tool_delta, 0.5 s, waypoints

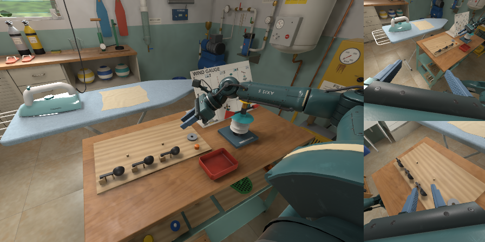R 9 361 493, -72 69 3, 5 0 100, 33. L -514 143 -31, 18 53 83, 96 9 -27, 110. Base. Head -35 36. Camera 533, 0 58 81, 100 0 0

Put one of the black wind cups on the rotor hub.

R573409657529501473497 L500500500 B500500500
